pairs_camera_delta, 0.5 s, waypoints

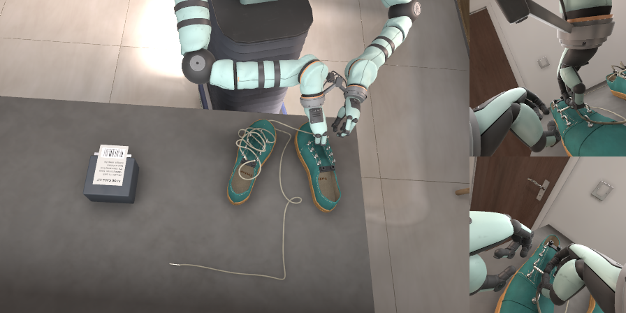R 243 -49 1054, 19 49 85, 2 86 -51, 0, tips 15 33 90, 17 44 91, 6 37 57. L 290 -62 1057, -45 81 39, -12 -48 87, 7, tips 15 -25 90, 15 -53 92, 5 -36 62. Base. Camera 1014, 6 -39 -92

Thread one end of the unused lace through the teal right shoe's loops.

R: position x=-6 y=+5 z=+5 rotation rx=+2.4 ry=-4.3 rz=+3.4 thumb thumb_x=+1 thumb_y=+4 thumb_z=-2 index index_x=+0 index_y=-3 index_z=-2 middle middle_x=+0 middle_y=+0 middle_z=+0 | L: position x=-2 y=+7 z=+2 rotation rx=+0.5 ry=-3.7 rz=+3.0 grip=+1 thumb thumb_x=+0 thumb_y=+0 thumb_z=+0 index index_x=+0 index_y=+1 index_z=+0 middle middle_x=+0 middle_y=+0 middle_z=+0 | base forward=+0 left=+0 turn_left=+0.0
